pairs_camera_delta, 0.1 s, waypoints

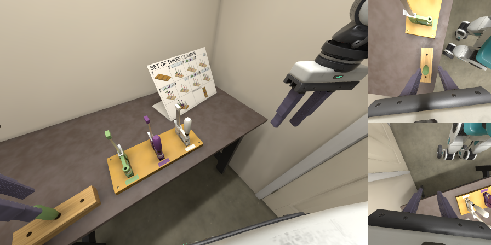R 301 -3 376, -1 69 72, -100 5 -6, 50. L -349 179 283, 1 70 72, 77 45 -44, 55. Base. Camera 1337, 0 -70 -72

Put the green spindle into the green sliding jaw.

R: position x=+1 y=+0 z=+0 rotation rx=+0.0 ry=+0.1 rz=-0.1 | L: position x=-28 y=+17 z=+11 rotation rx=+0.0 ry=-7.4 rz=-6.8 | base forward=+0 left=+0 turn_left=+0.0
